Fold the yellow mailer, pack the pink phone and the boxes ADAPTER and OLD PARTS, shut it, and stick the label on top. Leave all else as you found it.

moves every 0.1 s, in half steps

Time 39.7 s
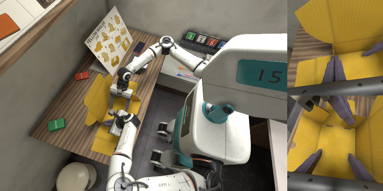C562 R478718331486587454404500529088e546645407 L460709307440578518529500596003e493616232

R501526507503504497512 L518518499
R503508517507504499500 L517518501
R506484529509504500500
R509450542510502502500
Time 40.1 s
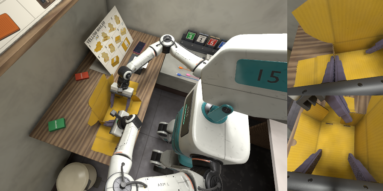C562 R479715335485589458405499531096e547643408 L462710306440578518529500596002e493617232

R510418544512502503500
R517408543514502504500e528438520
R525412540514502504500e533442520
R545428541513500501500e542452524
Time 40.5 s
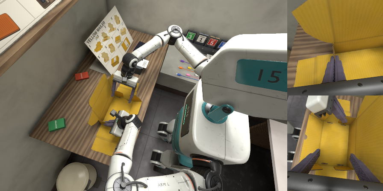C562 R484696344481592467405492532100e553631413 L462710307440578519530500595002e493617232

R564450538513500501500
R575492533513500501500
R574528526513500501500
R551544515509500500500
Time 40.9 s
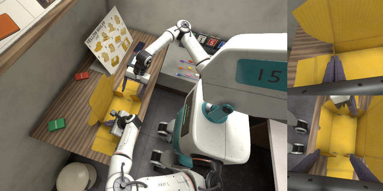C562 R499695351479595475406487531100e565627420 L462710307440578519530500595002e493617232

R524542505506500501500
R501534503
R482522505
R465504510
